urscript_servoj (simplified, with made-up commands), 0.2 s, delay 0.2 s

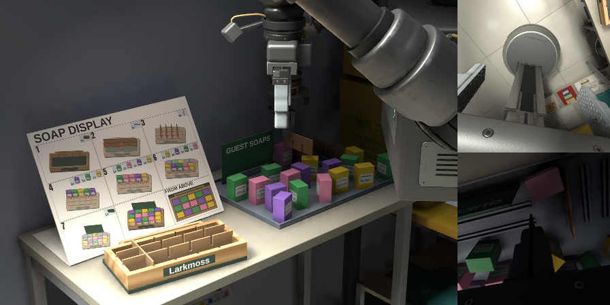R joints 83 87 -105 83 -67 1 -47, 333 -688 120, 0 -1 -100, -72 -70 1, 2. L joints 129 10 -86 131 -69 35 -140, 313 51 428, 0 0 -100, 0 -100 0, 110. Torso joints 872. Base. Camera 259 1253 821, 11 -92 -36, -99 -11 -2
right: servoj([1.4503, 1.5160, -1.8405, 1.4541, -1.1775, 0.0243, -0.8268])
right: rq_move(251)
left: servoj([2.2554, 0.1680, -1.4941, 2.2888, -1.2122, 0.6172, -2.4478])
left: rq_move(0)
set_torso([0.872])
set_base([0.000, 0.000, 0.0000])

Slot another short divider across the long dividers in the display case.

right: servoj([1.5772, 1.3498, -1.9714, 1.7074, -1.1774, -0.0541, -0.3812])
right: rq_move(255)
left: servoj([2.2548, 0.1687, -1.4937, 2.2898, -1.2123, 0.6161, -2.4474])
set_base([0.000, 0.000, -0.0004])
